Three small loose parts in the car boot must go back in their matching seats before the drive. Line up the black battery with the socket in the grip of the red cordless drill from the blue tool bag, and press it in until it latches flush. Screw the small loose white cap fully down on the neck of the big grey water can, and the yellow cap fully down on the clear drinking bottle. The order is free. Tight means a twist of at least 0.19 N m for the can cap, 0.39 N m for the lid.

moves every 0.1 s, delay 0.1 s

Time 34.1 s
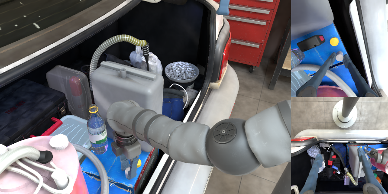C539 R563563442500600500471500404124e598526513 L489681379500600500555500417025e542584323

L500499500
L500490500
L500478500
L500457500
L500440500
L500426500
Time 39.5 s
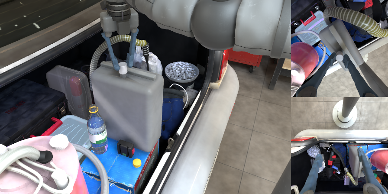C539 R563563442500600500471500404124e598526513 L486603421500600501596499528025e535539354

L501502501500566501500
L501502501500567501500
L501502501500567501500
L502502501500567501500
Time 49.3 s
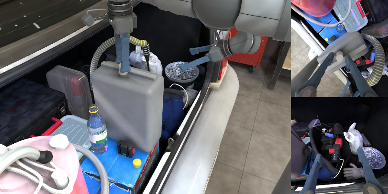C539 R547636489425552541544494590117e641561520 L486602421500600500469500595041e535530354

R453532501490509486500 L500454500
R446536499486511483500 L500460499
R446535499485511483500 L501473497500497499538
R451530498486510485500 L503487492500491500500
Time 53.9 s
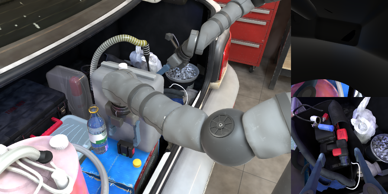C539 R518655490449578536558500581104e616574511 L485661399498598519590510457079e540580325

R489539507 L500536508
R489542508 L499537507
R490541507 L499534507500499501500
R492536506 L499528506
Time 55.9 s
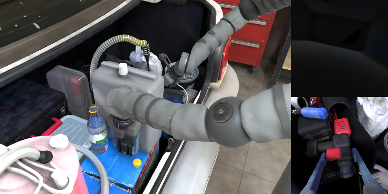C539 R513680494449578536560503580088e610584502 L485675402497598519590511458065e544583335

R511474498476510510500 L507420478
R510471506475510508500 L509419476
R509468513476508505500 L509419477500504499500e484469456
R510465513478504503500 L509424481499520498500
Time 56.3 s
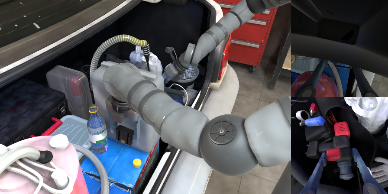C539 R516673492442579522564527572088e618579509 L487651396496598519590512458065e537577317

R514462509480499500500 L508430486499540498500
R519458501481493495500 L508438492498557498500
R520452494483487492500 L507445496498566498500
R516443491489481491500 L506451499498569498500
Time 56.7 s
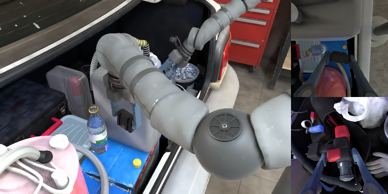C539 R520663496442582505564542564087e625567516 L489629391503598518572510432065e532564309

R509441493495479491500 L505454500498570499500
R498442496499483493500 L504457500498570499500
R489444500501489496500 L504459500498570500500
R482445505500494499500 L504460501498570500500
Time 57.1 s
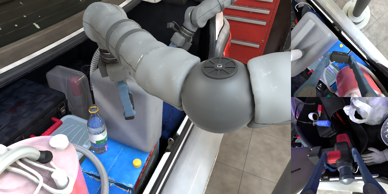C539 R524648494453587488556540572088e627553521 L491615391515599508506507400063e527547316

R480446510499496500500 L504461502498570501500
R483447510498497501500 L505462505498570501500e501460524
R491449506499497501500 L506464509498570502500
R504453499501498501500 L510469517499570502500
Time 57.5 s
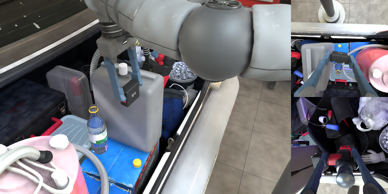C539 R519632496456588486552539576087e626548522 L492603391514599494436504423063e527533325

R516456493503498499500 L512475525499571502500
R530459486505499497500 L516484534499570502500
R542462481507501495500 L518492540499567502500
R554466475509502493500 L519502543500557502500
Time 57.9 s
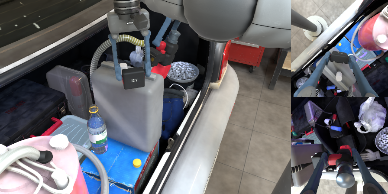C539 R522619495457589488551535579087e629544523 L496595398503599485401502489063e528523332

R561470472510503493500 L517509539500543501500
R556477474509503493500 L512513528501526501500
R545483479507503495500 L507515516501513500500
R528490487 L503511507
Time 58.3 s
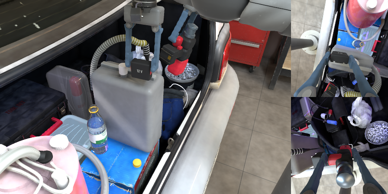C539 R539610487464593500555522580087e637539524 L501596410494599485409500541063e531521341

R515494493
hold
hold
hold
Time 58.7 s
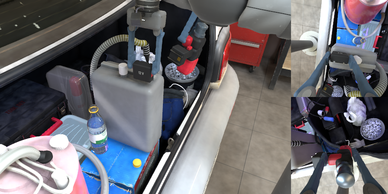C539 R546608483466594504557518580087e639538524 L502599412493599486411500545063e531523342

hold
L501503500
R500497499499500499500 L501506500
L501509501
L501508501
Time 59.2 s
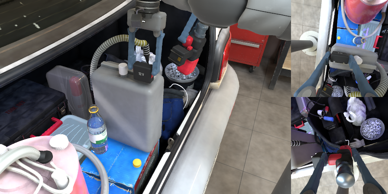C539 R546608483466594503557517580087e639538524 L502601412493599486411500545063e531524342

R501496500 L500506501
R501496500 L500505500500501500515
L500503500
hold
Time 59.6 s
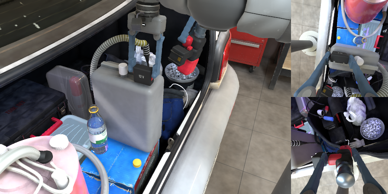C539 R546608483467594503557517580087e639538524 L502603412493599486411500545063e531525342

hold
hold
hold
L501498500
L501491501
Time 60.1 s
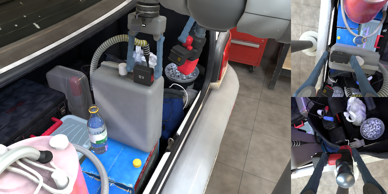C539 R546608483467594503557517580087e639538524 L502603412493599486411500545078e531525342

L502482502500498501500
L502472503499490501500e503487505
L502467503499478500500
L501472501499461500500
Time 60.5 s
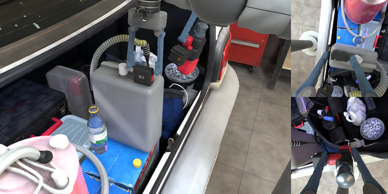C539 R546608483467594503557517580087e639538524 L503599413493599486410500543078e531523343

L501481499498446500500
L500489496498436500500
L500494495497432499500
L499497494498430499500
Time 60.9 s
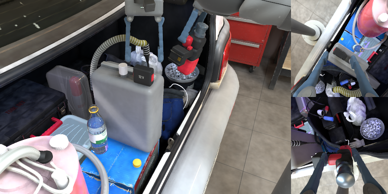C539 R546608483467594503557517580087e639538524 L503592413501599483400500495078e533521346

L500499495498430499500
L500500495498430498500e495518489
L499501495498430498500
L498501495499430497500
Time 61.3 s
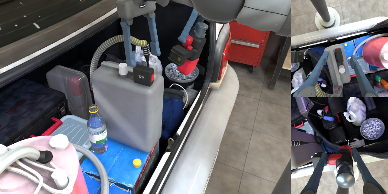C539 R546608483467594503557517580087e639538524 L503591412514598487431500428078e532524346

L498501496499430497500
L498501496499430497500
L497501496500430497497
L496501496500431498500e493534458
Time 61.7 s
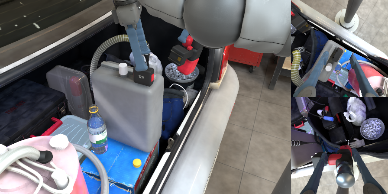C539 R546608483467594503557517580087e639538524 L502591410522597500500500400078e529531338

L496501495501432498500
L496501495501439498500
L496500495502448498500
L497500496501461499500
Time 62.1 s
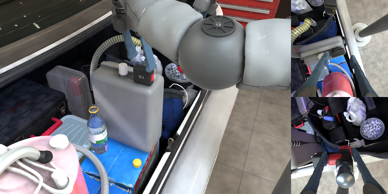C539 R546608483467594503557517580087e639538524 L501592409518597516566500425075e527542325

L497500497501473499500
L499500498
hold
hold
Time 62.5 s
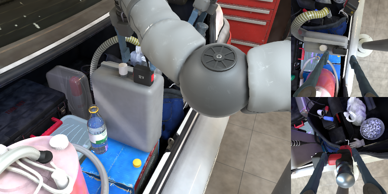C539 R546608483467594503557517580087e639538524 L500592408512597523588500453075e527547319

L500500500
hold
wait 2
L501505501500503500500
L501512502500506500500
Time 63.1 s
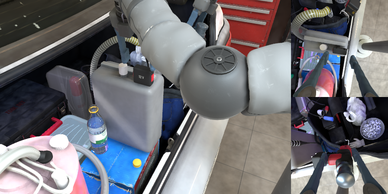C539 R546608483467594503557517580087e639538524 L500592408512597523589500455075e527547319

L501522503500510500500
L501528505500513500500
L501530505500511500500
L502527505
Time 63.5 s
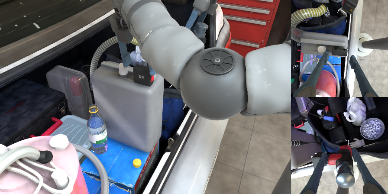C539 R546608483467594503557517580086e639538524 L500597409514597522585500447075e528549321

L503522504
L503517504
L502512502
L502508501500500500475
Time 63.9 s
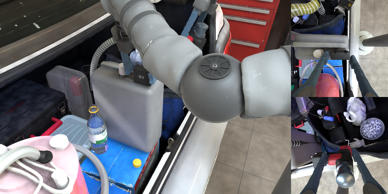C539 R546608483467594503557517580086e639538524 L501605410515597521581500442075e529552323

hold
hold
L500500500
hold
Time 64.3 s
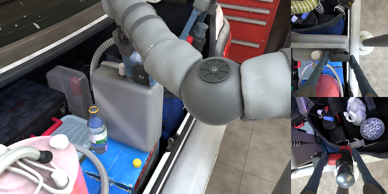C539 R546608483467594503557517580086e639538524 L501607411515597521581500442063e529554323

hold
L500499500
R502495498499497501500 L500492500
R503493497499492503500 L501483500
R504490494499485506500 L507468501499499500500
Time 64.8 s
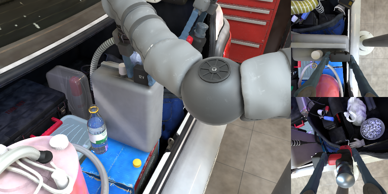C539 R546608483466594503556518581086e639538524 L501606411515597521581500442062e529554323

R505488493498478509500 L516458502497496499500
R506488491497474510500 L531458504491490495500
R506488493497471511500 L545466505485483491500
R506488492496470511500 L557478506480476486500e501485529
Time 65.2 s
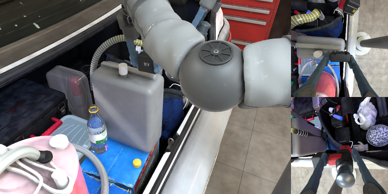C539 R547605481458590493534523591086e647536524 L507594411516597517585495447062e528547323

R506488492495470511500 L563486507477472481500
R506488492494470511500 L564492507477469477500
R506487493493471511500 L564493508478467474500
R506487493493474510500 L563494509481466471500
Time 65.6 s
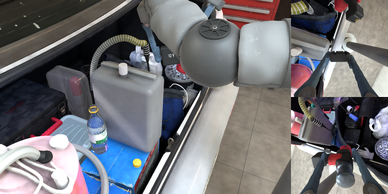C539 R549603478453584473499530595086e656532523 L526590413532595501593469478062e529544332

R505487493494478508500 L563493509484466468500
R504489495496484506500 L564493510489466467500
R503491496497489504500 L564493511492467466500
R502493497498494502500 L564495515496469468500e532588493
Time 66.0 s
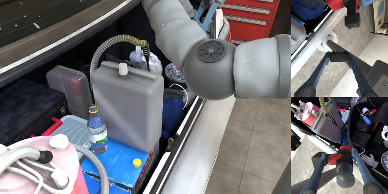C539 R550600476454578457475535590086e660531523 L546588416561579504578440519062e531553337

L560498519499471470500
L547507529501477476500
R501497500 L531516538501484483500
L514521541501491490500
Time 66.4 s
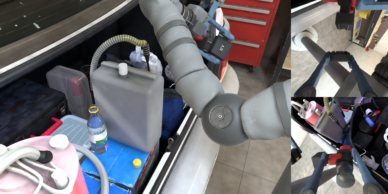C539 R551599476455577455471535589086e660531523 L564589422578558523548421539062e542580336

L503522538
L497518528
L496513519
L497507511
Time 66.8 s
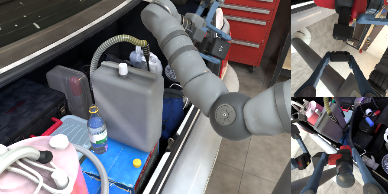C539 R551599476455577455471535589086e660531523 L565595434580553527540418541062e549585344

L499503505
hold
hold
hold
L496499501504500501500
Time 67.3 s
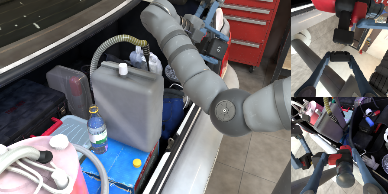C539 R551599476455577455471535589086e660531523 L565597436580553528540418541062e549584346

L491498503507501502500
L486498506511501504500
L484498508513501505500
L487499509511501504500
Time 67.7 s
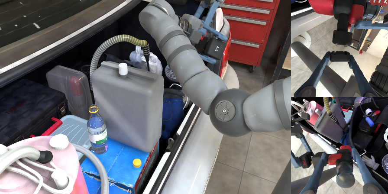C539 R551599476455577455471535589086e660531523 L563596436579553530542417536062e549584345

L490500510508501503500
L495502510
L499504510
L504506507
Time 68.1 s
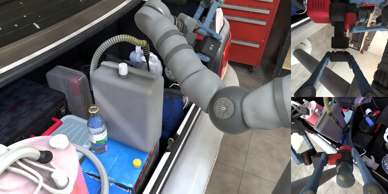C539 R551599476455577455471535589086e660531523 L559596440578553535546415527062e548583346

L508506504
L512506502
L514507501
L513506501
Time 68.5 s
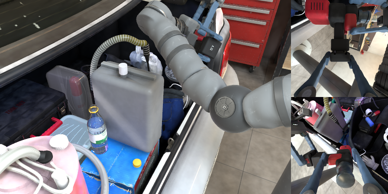C539 R551599476455577455471535589086e660531523 L561598441578553535546415526062e550584347

L510505501
L507503501
hold
L503501500
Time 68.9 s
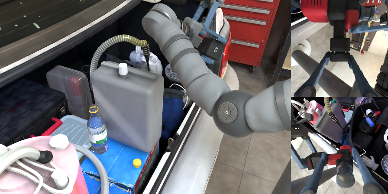C539 R551599476455577455469534589087e660531523 L565600442578552535545415526062e551587347

L502500500
L499499499
L496497499
L494496499
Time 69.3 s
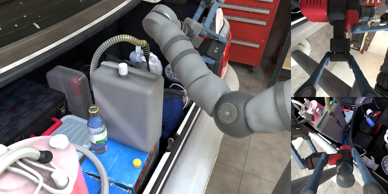C539 R551599475455577455469534589086e660531523 L565600442578552535545415526062e552587347

L494496499
hold
hold
L498498499
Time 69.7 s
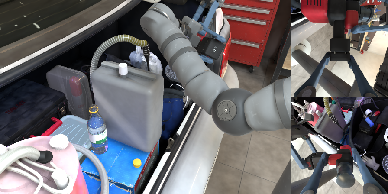C539 R550599476454576455472536589086e660531523 L563599441578552534545415526062e551585347

hold
hold
L500500500
L502502501500499501516
L503502501
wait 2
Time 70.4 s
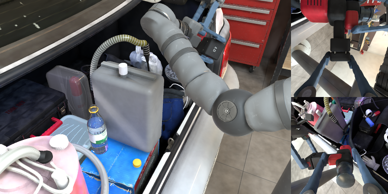C539 R550599476454576455471535589086e660531523 L564600442578552535545415526062e551586347

hold
L500500500500500500500
hold
hold
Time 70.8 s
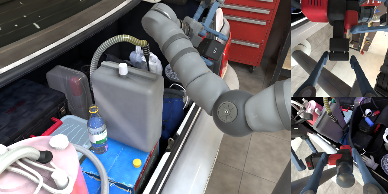C539 R551599476455577456471534589086e660531523 L564600442577553535546415527078e551586347

hold
L493494496
L483489490500501500470
L465481480499502502500
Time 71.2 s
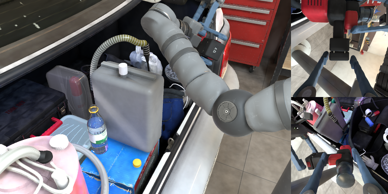C539 R551599476455577456471534589086e660531523 L563599441578552535545415527078e551586347

R502496501 L451478469498503505500e471465486
R508493505498503499500e512499498 L441480458496506510500
R512491510499508499500 L438487449495509514500
R505495518501517500500 L438494443494513519500
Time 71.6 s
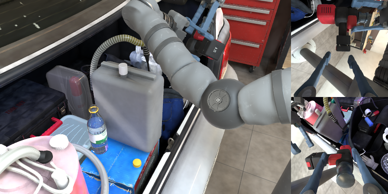C539 R551599476454577456472534590086e660531522 L548593432576558531552419526050e543577343

R493503524502525500500 L437500440493515522500
R478512524502530500500 L437503438494517525500
R469517520502532500500 L437505437494517528500
R464518514502533501500 L437507437496518529500
